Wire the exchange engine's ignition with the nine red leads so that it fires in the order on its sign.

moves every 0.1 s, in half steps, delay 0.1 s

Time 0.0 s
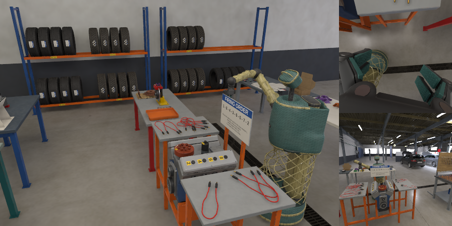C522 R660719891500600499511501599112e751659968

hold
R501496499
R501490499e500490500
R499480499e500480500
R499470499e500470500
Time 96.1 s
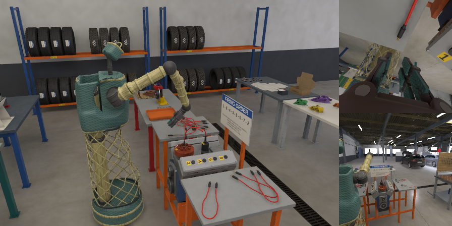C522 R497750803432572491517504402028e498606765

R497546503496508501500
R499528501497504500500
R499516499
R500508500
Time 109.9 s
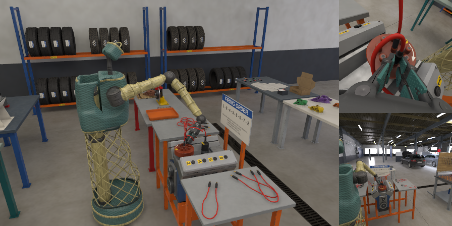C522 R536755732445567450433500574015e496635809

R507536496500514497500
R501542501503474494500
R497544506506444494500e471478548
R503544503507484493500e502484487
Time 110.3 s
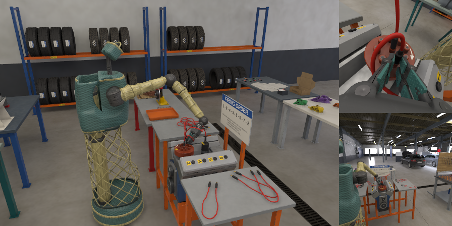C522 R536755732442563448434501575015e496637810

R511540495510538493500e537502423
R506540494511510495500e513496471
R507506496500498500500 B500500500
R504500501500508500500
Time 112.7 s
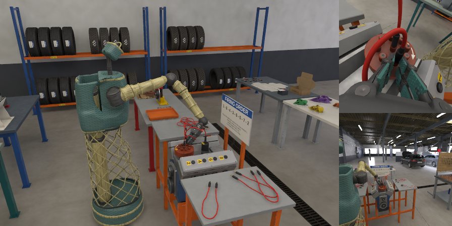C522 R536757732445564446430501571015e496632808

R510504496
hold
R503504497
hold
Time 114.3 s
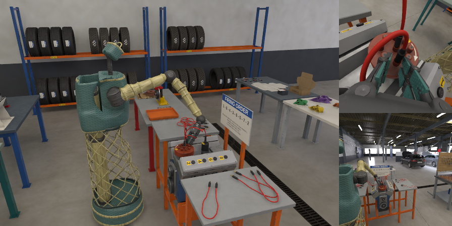C522 R537756732450568447428501570028e495629806

hold
hold
hold
R506492506
R514482514
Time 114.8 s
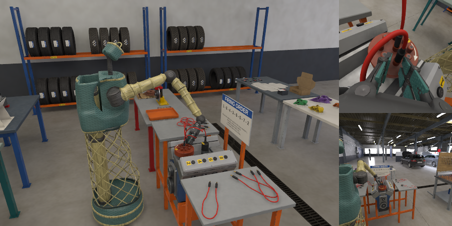C522 R537756732450568447428501570028e495629806

R525466526
R533452537
R546436550
R557424559
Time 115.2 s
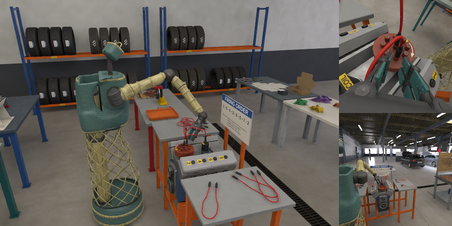C522 R544746740450568447428501569028e493625809

R560422562
R560420565
R557422562501498501500
R554424562504492504500e493478498
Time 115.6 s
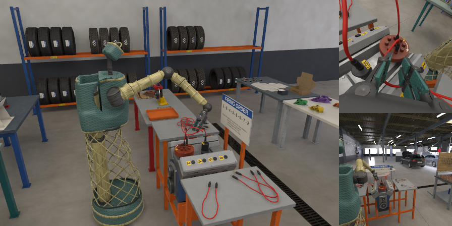C522 R556729753449568447428500569028e490620811

R539432557507484510500e490474498
R522438548511478514500e490464490
R506446538514470520500e488450479
R495452532517464523500e485448484
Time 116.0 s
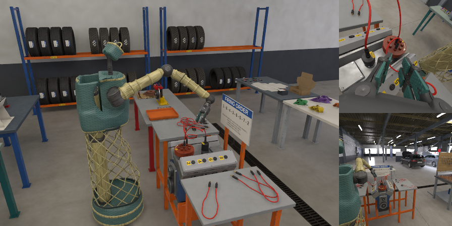C522 R562715764452567444418488556028e488613808

R491462534518460524500e480456497
R488468539518460527500
R487476544518458530500
R485488545518458530500
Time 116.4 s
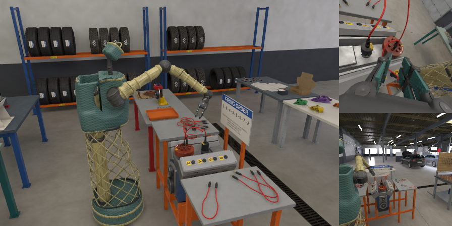C522 R560709770456566440410468530028e485606808

R485500545517462529500e496478484
R485508548514462529500e503482475
R485510548515460530500
R484510549515462530500
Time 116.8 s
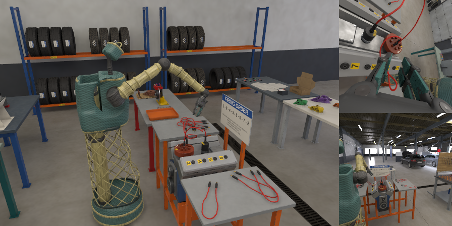C522 R557709781461565434417445494028e483600806

R482510553515462530500
R482510553514462531500
R482510551512462533500
R484510549512462533500
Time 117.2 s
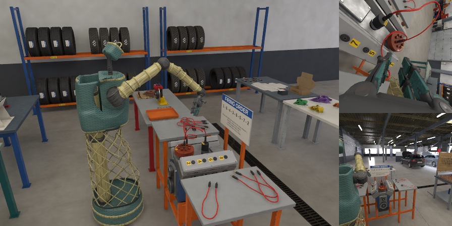C522 R553711792466564431435431469028e482600808

R485512551512462533500
R484510552511462534500e501506504
R482514551511462534500e503508503
R485518548509462533500e504510504
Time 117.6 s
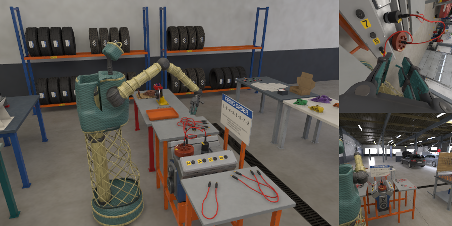C522 R550713803471562427466422448028e481601810

R485524545508462534500
R488526542508462534500
R488532539508464537500
R487536538507464535500
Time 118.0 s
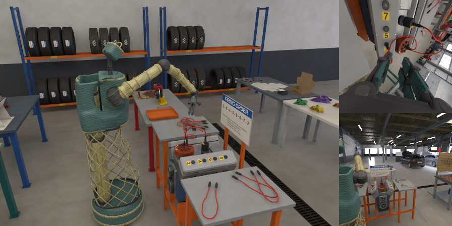C522 R547720813477560423508422438028e483606812

R487540538507464535500
R488538539505464537500
R487538538504462538500
R488538539504462538500e511536509
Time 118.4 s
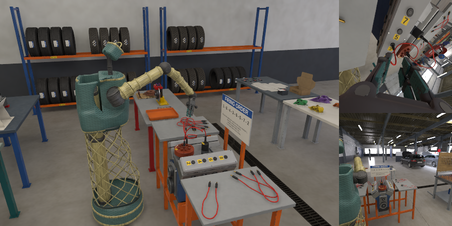C522 R545727820482557420541430441028e484611814

R488538537504464538500
R488538537504466538500
R487538538502466540500
R487538538501466538500
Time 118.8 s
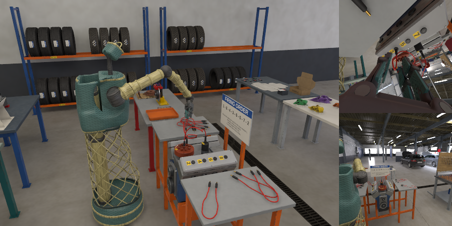C522 R542735829487555418573449454028e487619817

R487538541499464540500
R488538537499466540500
R488540534499468537500e505546514
R490542530499470534500e507548513
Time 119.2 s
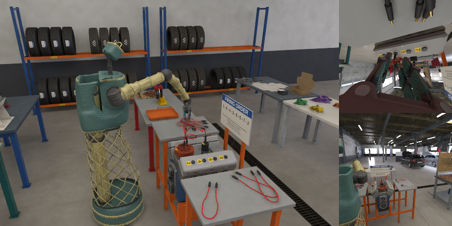C522 R540744837493552415594474476028e487629821

R493548521498474530500e505550511
R496552515498480524500
R497552508500486517500
R500544503500490511500
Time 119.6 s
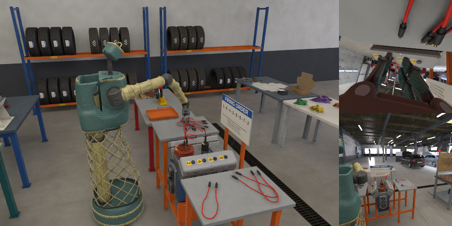C522 R539754841497550414600494493028e488640824

R500530500500494506500
R497518500500496503500
R500508500500498503500
hold
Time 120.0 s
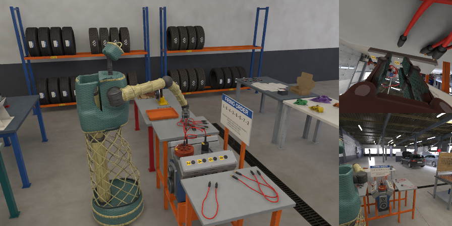C522 R539760841498550413600499497028e489646825

R500500500
hold
hold
R499508501
R499518501497498500500
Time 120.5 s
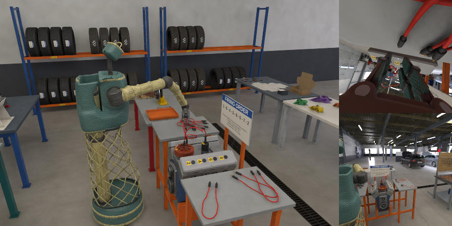C522 R539760841498550413600499497028e489646825

R500532503494498500500
R500540503493498501500
R501538501
R500530500497500500500e503538500
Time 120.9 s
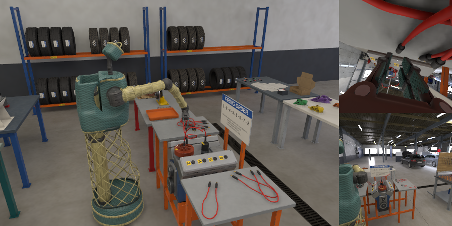C522 R539767842499547412600500498028e488654827

R500518500
R500510500
R499504501
R499504501
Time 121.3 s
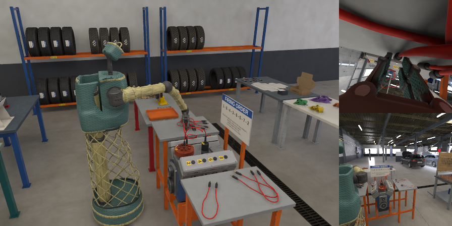C522 R539771842498546411600500498028e488659827

hold
hold
hold
hold
R500500500500500500490
